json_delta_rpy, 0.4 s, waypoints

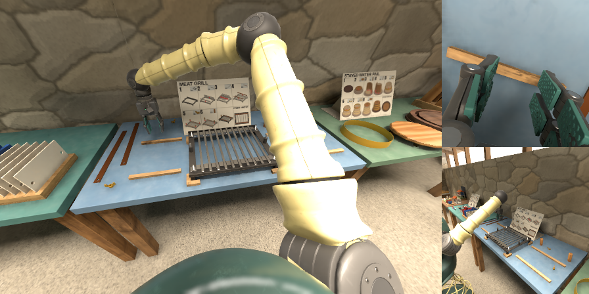R 839 -86 107, -1 0 -100, 31 95 -1, 49. Base. Head -31 41. Camera 123 -44 522, 65 -39 -65, -52 -86 0

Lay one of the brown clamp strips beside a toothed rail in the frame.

{"arm": {"position": {"x": 103.3, "y": 121.5, "z": -2.9}, "rotation": {"roll": 0.1, "pitch": -0.4, "yaw": 1.2}}, "base": {"forward": -0.1, "left": 0.0, "turn_left": 0.0}}
